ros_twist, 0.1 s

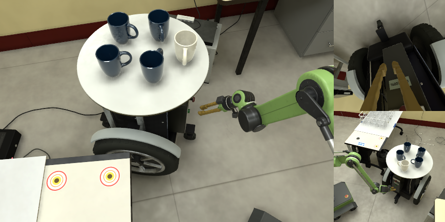R 781 -444 437, 63 15 -76, -22 98 0, 18. Camera 545 218 1608, 29 -41 -86, -83 -55 -1

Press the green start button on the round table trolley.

twist: {linear: {x: -0.130, y: -0.060, z: 0.084}, angular: {x: -0.03, y: -0.02, z: -0.01}}
gripper: {position: 0.058}
